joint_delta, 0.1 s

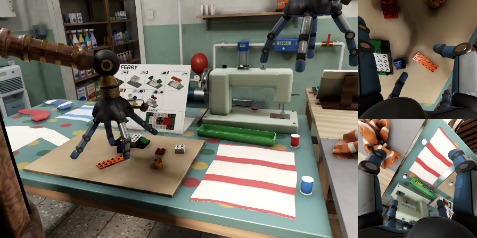R joints -40 47 84 96 -47 -99 -141, 648 -362 1102, 0 0 -100, 0 100 0, 195, tips 0 -110 179, 109 0 179, 0 109 179, -109 0 179. L joints 77 30 -125 90 25 -73 107, 452 172 818, 0 -1 -100, -45 -89 1, 104, tips 0 68 179, 143 0 160, 0 -56 179, -143 0 160. Torso joints 677. Camera -168 -441 1225, 81 48 -35, 49 -87 -5

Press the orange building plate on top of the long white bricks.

Rt500500500 L514492489495492502525478t500488500i503500497m500513496r497500497
